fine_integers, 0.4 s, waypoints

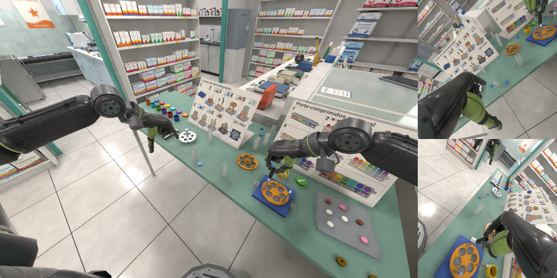R 440 -148 161, 0 0 -100, 50 87 0, 3, tips 15 33 124, 16 57 125, 7 44 66, -10 42 59, -21 40 54. L 453 250 202, 0 0 -100, -82 58 0, 65, tips 15 7 124, 15 -101 125, 6 -43 74, -10 -40 66, -21 -39 59. Base. Camera 106 16 553, 74 14 -65, 19 -98 0
43955,-14798,16078,-8118,-30314,-46,250,1457,3332,12383,1622,5722,12459,672,4443,6637,-989,4163,5914,-2121,4041,5370,45343,25020,20236,14413,-27868,7,6465,1504,738,12419,1504,-10142,12510,636,-4312,7446,-982,-4022,6593,-2126,-3877,5940,0,0,0

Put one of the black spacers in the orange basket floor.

43744,-14695,15630,-8176,-30531,-217,0,1565,3836,12283,1677,5331,12329,668,4445,6602,-1001,4178,5854,-2084,4069,5334,45358,24997,20238,14409,-27867,-2,6394,1496,721,12425,1501,-10217,12447,637,-4313,7456,-984,-4021,6599,-2056,-3892,5949,26,9,0
